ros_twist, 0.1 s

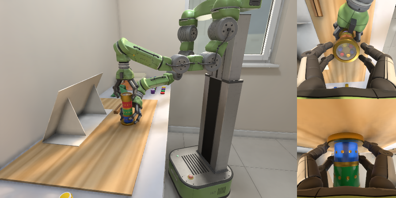R 605 150 836, 53 58 -62, -74 67 1, 79, tips 18 -48 146, 18 46 146, -18 23 144, -18 -24 145. L 600 145 979, 0 0 -100, -87 49 0, 68, tips 19 42 146, 18 -42 146, -18 -42 146, -18 43 146. Base. Camera 674 992 1260, -22 -91 -34, -97 24 -2

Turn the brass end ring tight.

right_twist: {linear: {x: 0.000, y: 0.000, z: 0.000}, angular: {x: 0.00, y: 0.00, z: 0.00}}
right_gripper: {position: 0.064}
right_thumb: {thumb_x: 0.000, thumb_y: -0.061, thumb_z: 0.005}
right_index: {index_x: 0.000, index_y: 0.090, index_z: 0.015}
right_middle: {middle_x: 0.000, middle_y: 0.090, middle_z: 0.018}
right_ring: {ring_x: 0.000, ring_y: -0.089, ring_z: 0.020}
left_twist: {linear: {x: -0.001, y: -0.001, z: -0.003}, angular: {x: 0.00, y: 0.01, z: 1.98}}
left_gripper: {position: 0.069}
left_thumb: {thumb_x: 0.000, thumb_y: 0.000, thumb_z: 0.000}
left_index: {index_x: 0.000, index_y: 0.000, index_z: 0.000}
left_middle: {middle_x: 0.000, middle_y: 0.000, middle_z: 0.000}
left_ring: {ring_x: 0.000, ring_y: 0.000, ring_z: 0.000}
cmd_vel: {linear: {x: 0.000, y: 0.000}, angular: {z: 0.00}}
